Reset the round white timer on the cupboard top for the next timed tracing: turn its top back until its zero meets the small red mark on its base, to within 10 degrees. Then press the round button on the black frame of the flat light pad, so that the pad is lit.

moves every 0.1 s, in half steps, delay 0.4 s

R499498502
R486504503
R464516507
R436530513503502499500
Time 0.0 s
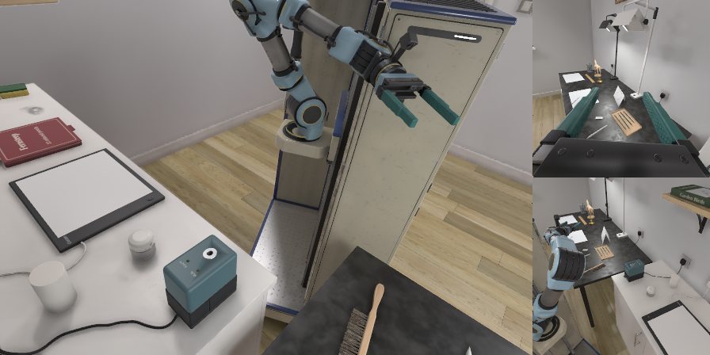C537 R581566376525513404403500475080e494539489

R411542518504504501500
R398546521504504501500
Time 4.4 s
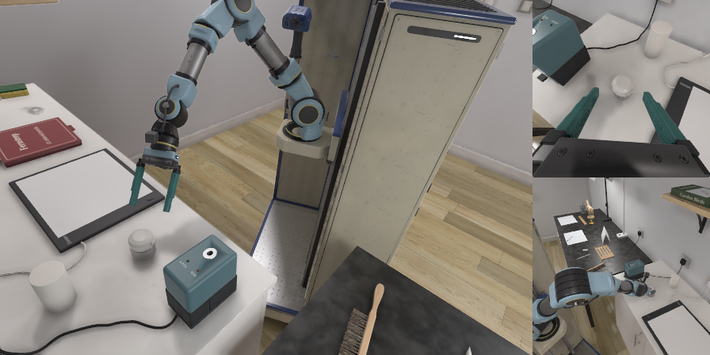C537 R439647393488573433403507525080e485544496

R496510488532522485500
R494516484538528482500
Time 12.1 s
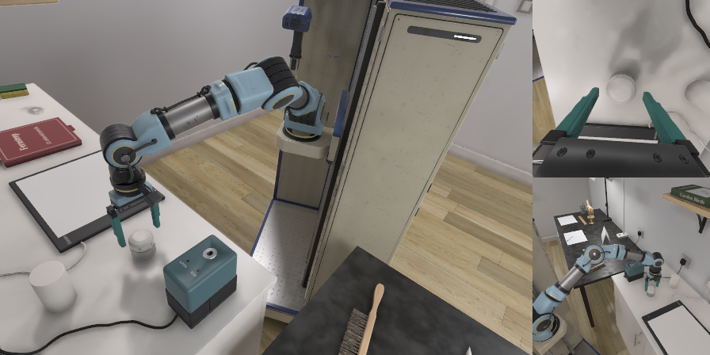C537 R436656383500600499419499441080e512574429

R501496503500534500500
hold
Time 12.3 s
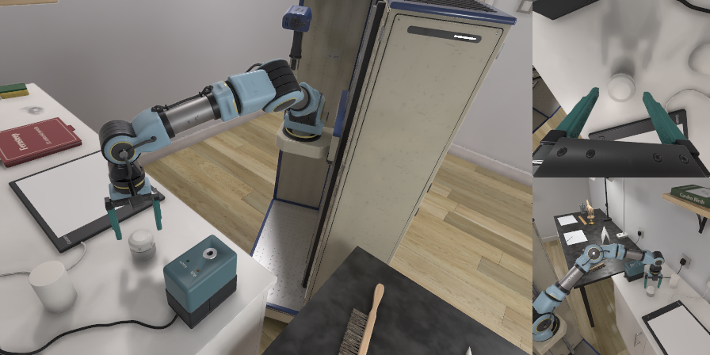C537 R436655383500600500403500478080e513576428

hold
hold
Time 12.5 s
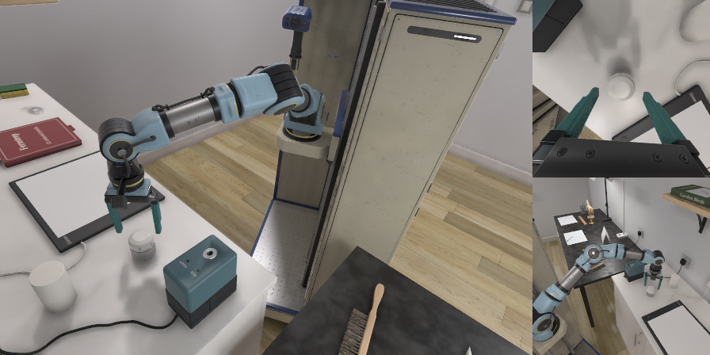C537 R436654383500600500400500507080e513577427

R495488523499498504500
R485478548500496512500
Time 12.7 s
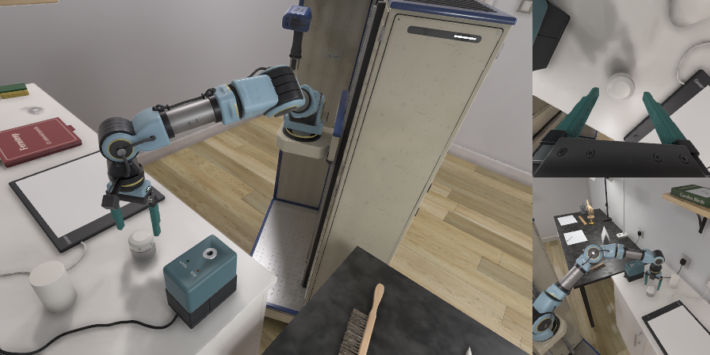C537 R436654383500600500401500517080e514577427

R475474575498490525500
R467478593499486535500
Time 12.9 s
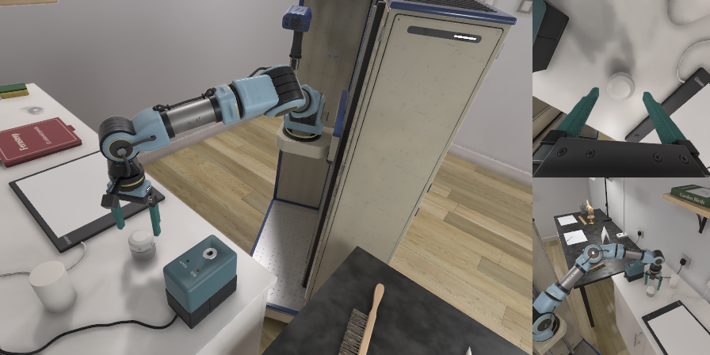C537 R436654383500600500401500517080e514577427

R465484604499484542500
R464492603500482548500
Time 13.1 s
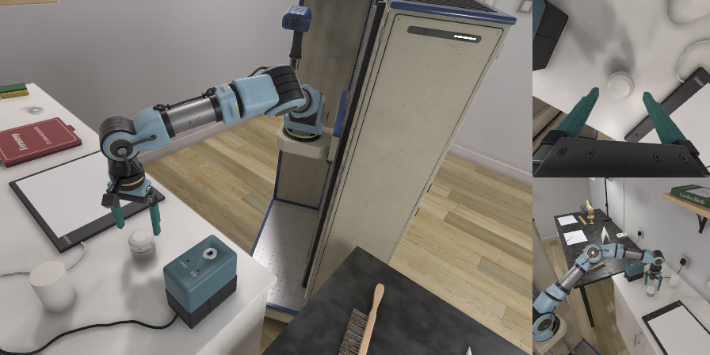C537 R435652386497600500401497516080e516573428

R465498597500480550500
R467502586500480550500
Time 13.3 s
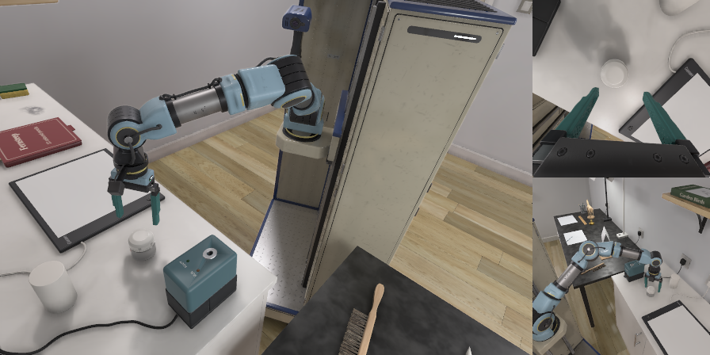C537 R432650395487599498402487511080e523566431

R477504564500486540500
R486504539500490529500
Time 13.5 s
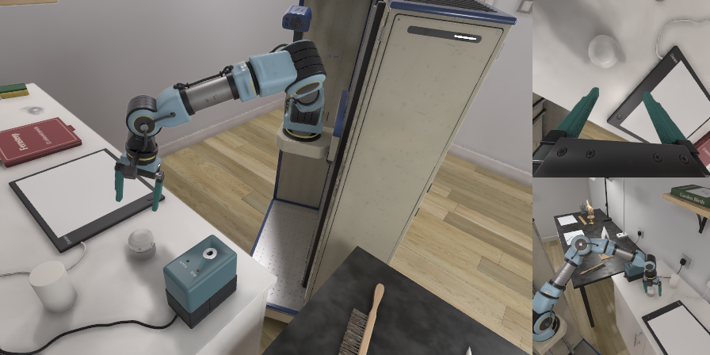C537 R428649406471596496404471506080e530559434

R489506528499492523500
R488510526500492522500
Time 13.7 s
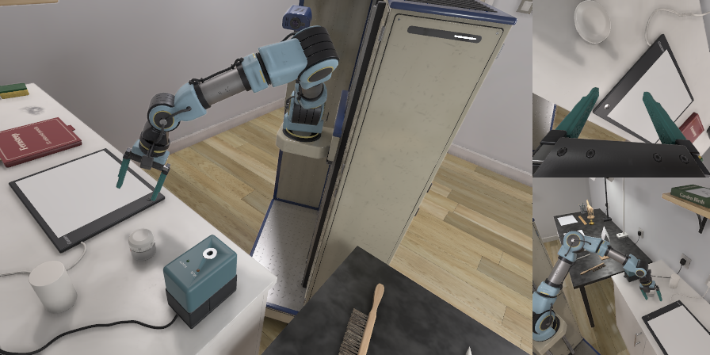C537 R424649416454588493411454498080e533552440

R490508527500492522500e431460579
R490508522499492523500e421468584
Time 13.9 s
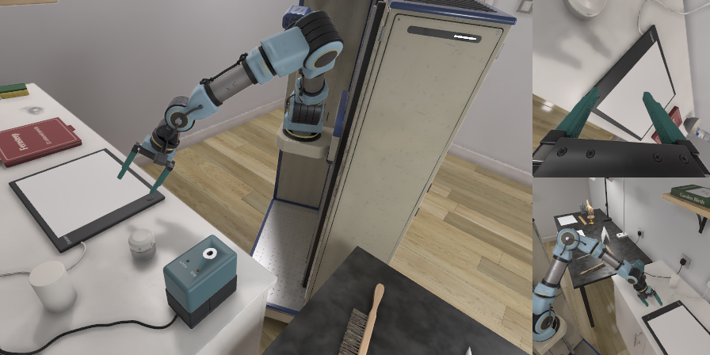C537 R422649422443581490419442495080e532548445

R490510519499490528500
R493518510498490525500
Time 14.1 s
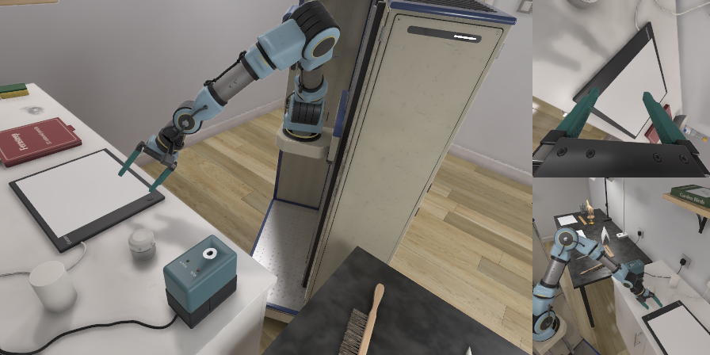C537 R421650425436576488424435492080e527543451

R498524503497494515500
R499526502498496506500
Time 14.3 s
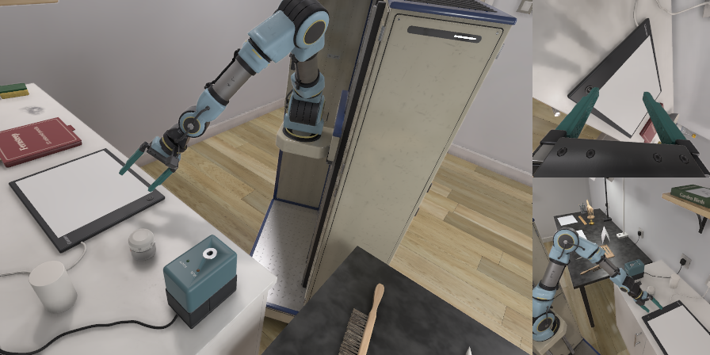C537 R419652428430571486430429490080e518540461

R500514500
hold
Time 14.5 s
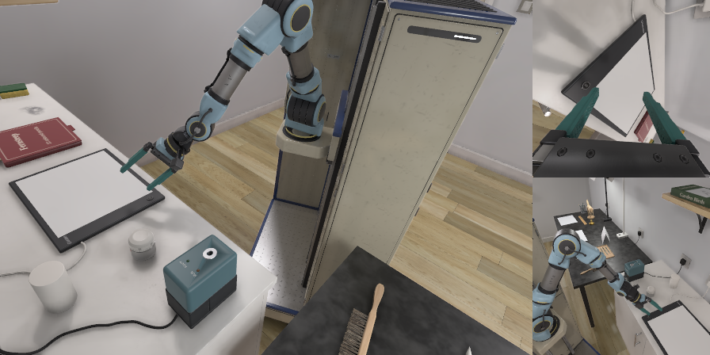C537 R418654430424563483438422487080e512540464

R502498501
hold
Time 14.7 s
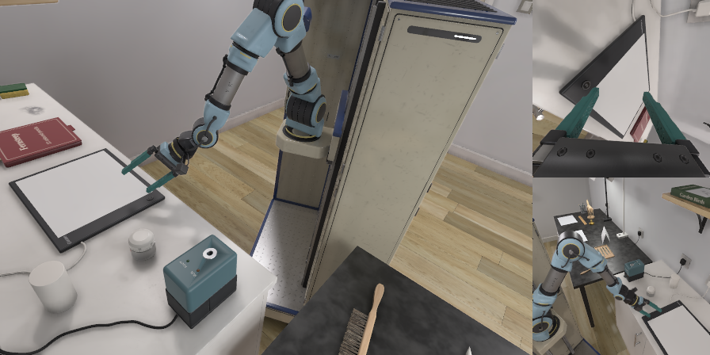C537 R418657430422559481442420487080e509542463

hold
R500502500
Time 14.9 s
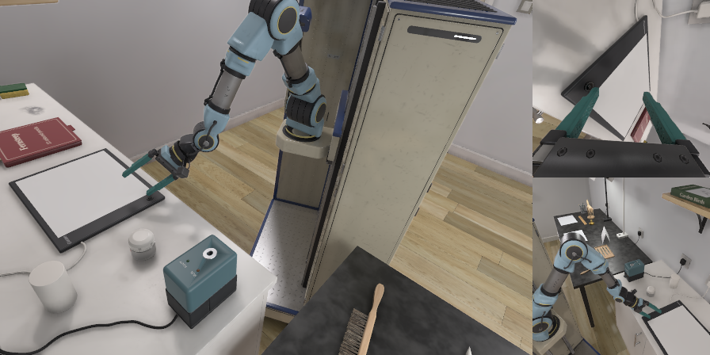C537 R418658430422559481443419486080e509542463

R499504497
R501504496
R501504496
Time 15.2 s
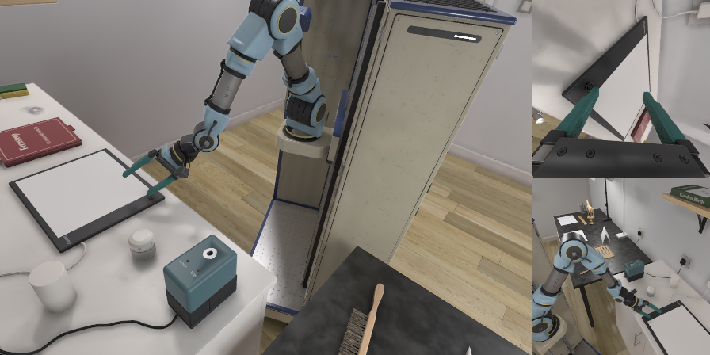C537 R418658430422559481442419486080e509542463

R501506498
R500508500
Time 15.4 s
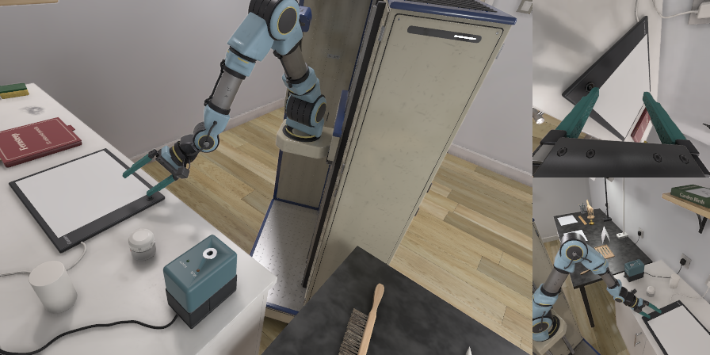C537 R418658430422559481442419486080e508543462

R500510500
R500498500
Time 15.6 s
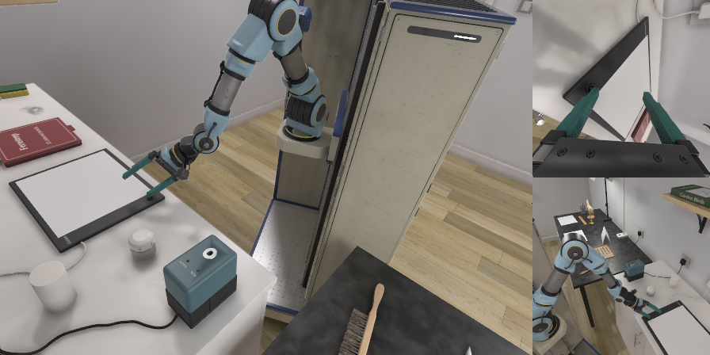C537 R418659429422559481442419486080e508543462

hold
hold
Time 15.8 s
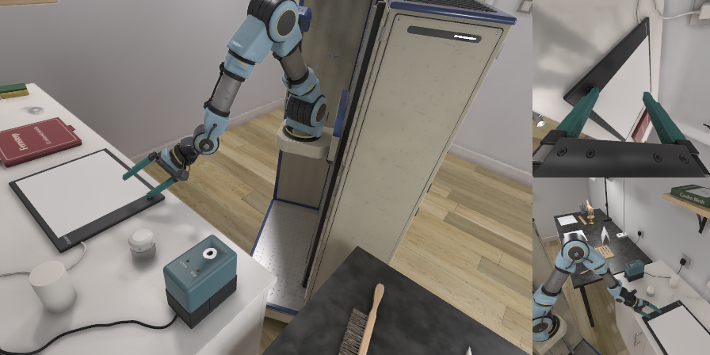C537 R418660429422559481443419487080e508544461

hold
hold
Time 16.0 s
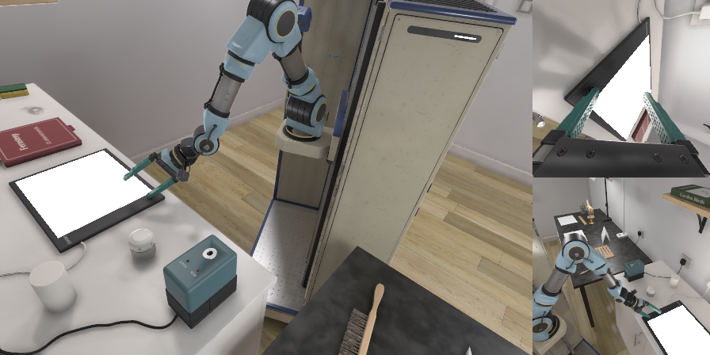C537 R418659429422559481442419486080e508543462

hold
R500498500
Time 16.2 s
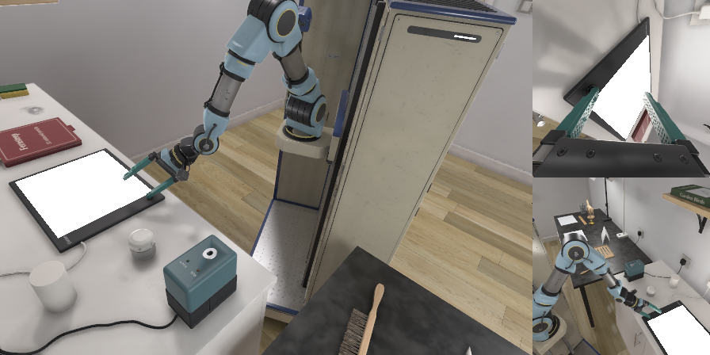C537 R418659429422559481442419486080e508543462

R500484500
R502464501
R512438503
R524424506
R528428509
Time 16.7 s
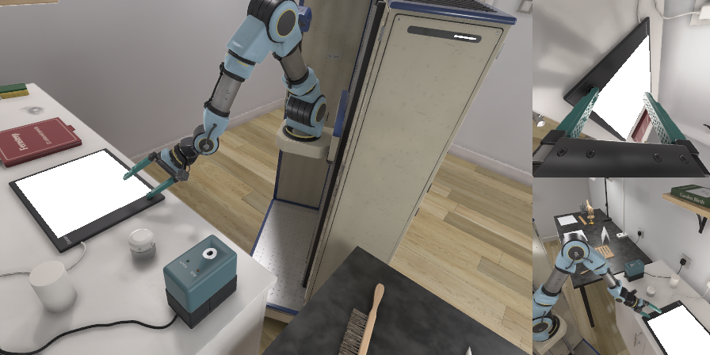C537 R418659429422559481442419486080e509543462

R524446506
R514470504
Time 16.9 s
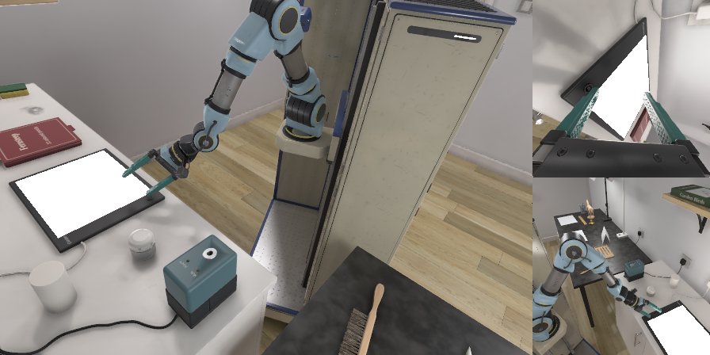C537 R419654429422559481442419486080e513539465

hold
hold
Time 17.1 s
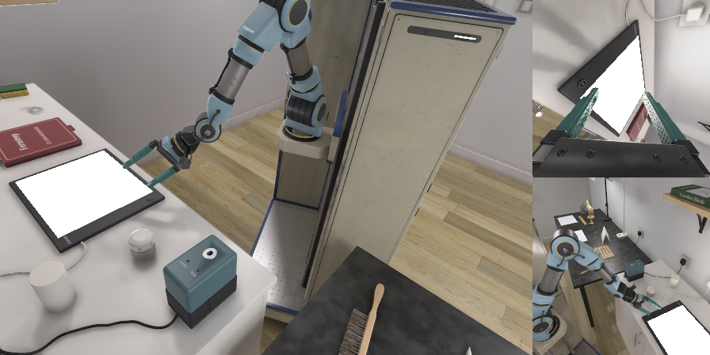C537 R422646430422559480442419487080e519534470

hold
hold
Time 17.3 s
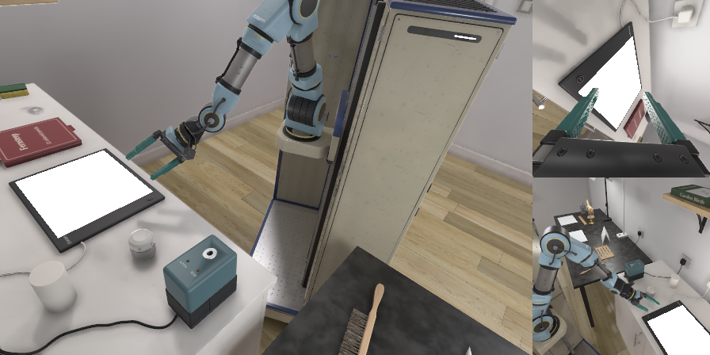C537 R424641430422559480442419487080e522533472

hold
hold
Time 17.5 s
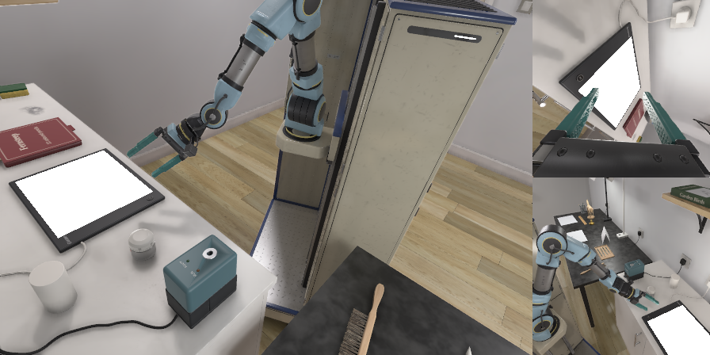C537 R424640430422559481442419486080e522533472

hold
hold
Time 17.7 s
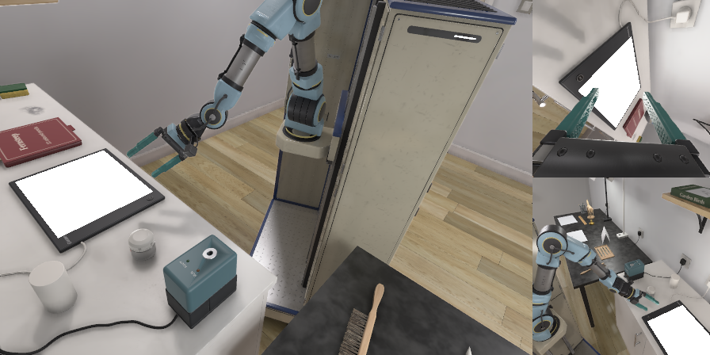C537 R424640430422559481442419487080e522533472

hold
hold
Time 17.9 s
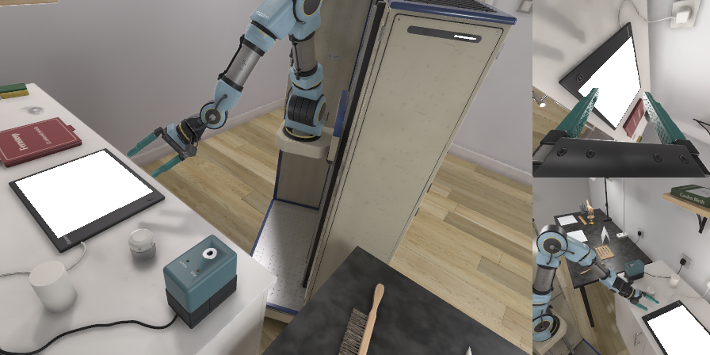C537 R424640430422559481442419487080e522533472

hold
hold
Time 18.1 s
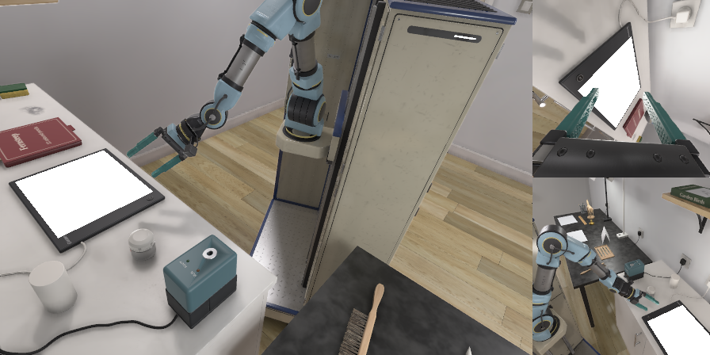C537 R424640430422559481442419487080e522533472

done
